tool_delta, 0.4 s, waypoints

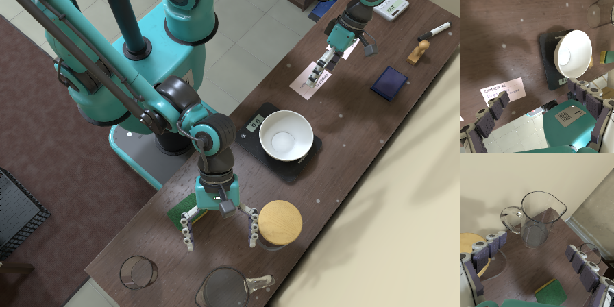R -21 758 67, 5 70 -72, -100 0 -6, 116. L 244 820 525, -27 91 -32, -59 -42 -69, 116. Camera 1760, 0 94 34, 100 0 0

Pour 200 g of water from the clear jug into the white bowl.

R515499585500518500500 L500500500
